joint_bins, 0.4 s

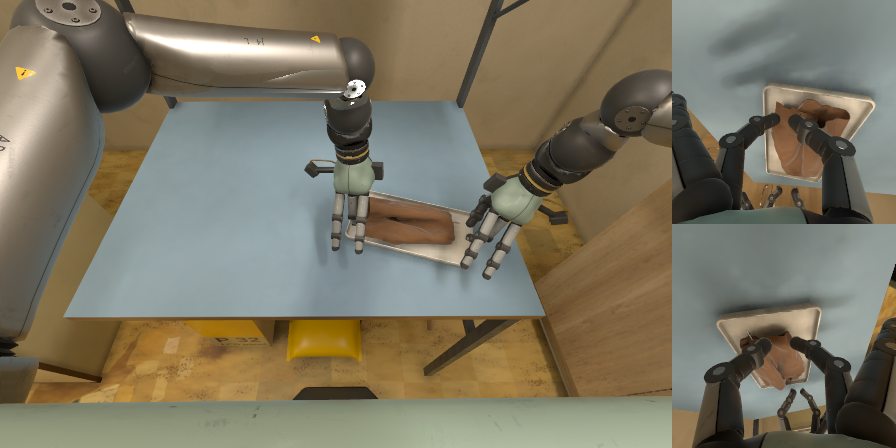R joints 113 66 -122 115 -62 16 -22, 466 -283 63, 1 32 -95, -95 30 9, 20, tips 0 -24 145, 23 103 129, 0 14 147, -23 103 129. L joints 102 3 -111 79 -66 27 -28, 513 -57 55, -18 -14 -97, 95 -29 -13, 9, tips 0 14 145, 23 -102 129, 0 -12 146, -23 -103 129. Torso joints 679. Base. Camera 127 -3 575, 57 0 -82, -1 -100 0

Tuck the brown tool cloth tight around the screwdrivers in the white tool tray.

123 133 127 126 135 129 123 19 128 129 127 128 128 128 128 125 127 128 127 128 128 120 127 124 125 127 131 18 128 128 128 128 128 128 128 128 128 128 128 128 128 128 128 128
